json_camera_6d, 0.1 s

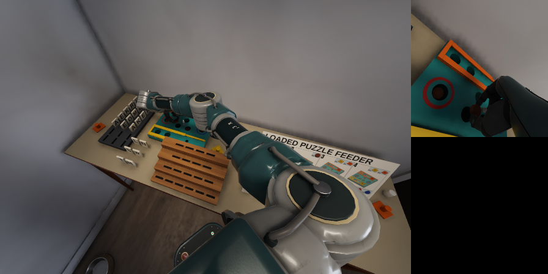R -166 -97 825, 21 67 71, 53 -69 49, 10, tips 16 29 124, 15 63 125, 7 44 66, -10 41 59, -21 41 54. Base. Head -34 54. Camera 691, 0 -58 -82
{"arm": {"position": [-0.166, -0.097, 0.825], "rotation": [-0.819, -0.272, 0.506, 0.533, -0.688, 0.493], "gripper": 0.010, "thumb": [0.016, 0.029, 0.124], "index": [0.015, 0.063, 0.125], "middle": [0.007, 0.044, 0.066], "ring": [-0.010, 0.041, 0.059], "little": [-0.021, 0.041, 0.054]}, "base": [0.000, 0.000, 0.000], "head": [-0.602, 0.951]}

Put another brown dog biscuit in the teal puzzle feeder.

{"arm": {"position": [-0.164, -0.080, 0.837], "rotation": [-0.811, -0.288, 0.509, 0.547, -0.682, 0.486], "gripper": 0.000, "thumb": [0.016, 0.033, 0.123], "index": [0.016, 0.059, 0.124], "middle": [0.007, 0.044, 0.067], "ring": [-0.010, 0.042, 0.059], "little": [-0.021, 0.041, 0.053]}, "base": [0.000, 0.000, 0.000], "head": [-0.600, 0.951]}
